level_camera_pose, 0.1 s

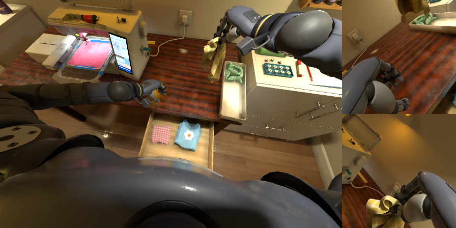R 160 254 401, -21 85 48, -35 -52 78, 0, tips 13 37 125, 22 51 126, 3 54 127, -13 47 122, -28 49 110. L -53 497 326, 29 96 5, -55 21 -80, 32, tips 15 -23 125, 21 -71 126, 4 -70 126, -12 -70 122, -28 -72 109. Base. Camera 801, 0 91 42, 100 0 0
R540564350479585548465448578000t500500500i500500500m500500500r500500500l500500500 L487624331529596505445521420032t500500500i500500500m500500500r500500500l500500500 B500500500

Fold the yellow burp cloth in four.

Rt507541478i496477488m502486493r500501500 L489623333538593504452523415032
